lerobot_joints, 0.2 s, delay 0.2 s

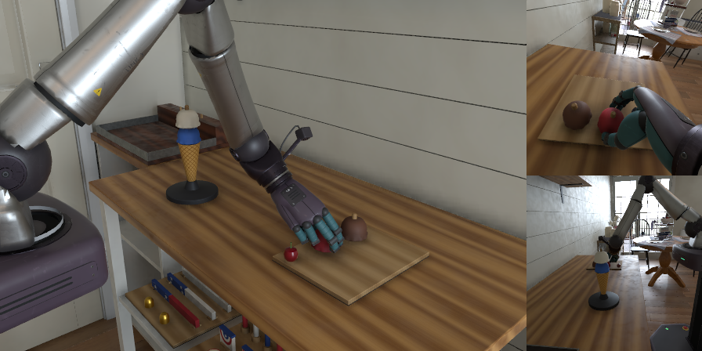R joints 19 49 19 103 94 -56 2, 554 -176 32, 44 -16 -88, -35 -94 0, 49, tips 15 14 124, 24 77 126, 6 79 126, -10 41 66, -22 40 59. Torso joints 683. Camera -143 -670 493, 68 64 -36, 69 -73 -1
{"j1.pos": 19.0, "j2.pos": 49.4, "j3.pos": 18.6, "j4.pos": 103.3, "j5.pos": 93.6, "j6.pos": -55.5, "j7.pos": 2.3, "grip.pos": 51, "thumb_x.pos": 15.2, "thumb_y.pos": 13.6, "thumb_z.pos": 124.4, "index_x.pos": 23.7, "index_y.pos": 76.7, "index_z.pos": 125.5, "middle_x.pos": 6.4, "middle_y.pos": 78.8, "middle_z.pos": 125.7, "ring_x.pos": -9.6, "ring_y.pos": 40.8, "ring_z.pos": 65.9, "little_x.pos": -21.6, "little_y.pos": 39.6, "little_z.pos": 59.3, "t1.pos": 683.2}

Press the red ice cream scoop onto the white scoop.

{"j1.pos": 19.3, "j2.pos": 47.4, "j3.pos": 19.3, "j4.pos": 103.9, "j5.pos": 95.0, "j6.pos": -56.0, "j7.pos": 0.8, "grip.pos": 32, "thumb_x.pos": 20.1, "thumb_y.pos": 67.6, "thumb_z.pos": 102.1, "index_x.pos": 20.7, "index_y.pos": 48.4, "index_z.pos": 117.4, "middle_x.pos": 5.8, "middle_y.pos": 49.6, "middle_z.pos": 114.3, "ring_x.pos": -10.5, "ring_y.pos": 40.7, "ring_z.pos": 60.6, "little_x.pos": -21.0, "little_y.pos": 39.7, "little_z.pos": 55.0, "t1.pos": 683.3}
